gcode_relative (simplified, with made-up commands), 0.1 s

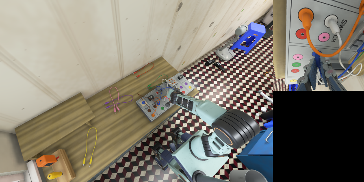R 426 -136 78, 30 -51 -81, 86 51 0, 11. Base. Camera 248 396 952, 36 -30 -88, -58 -81 4

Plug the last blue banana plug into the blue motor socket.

G91 G1 X-0.1 Y-0.1 Z-2.0 A0.0 B0.0 C0.0 S0.0
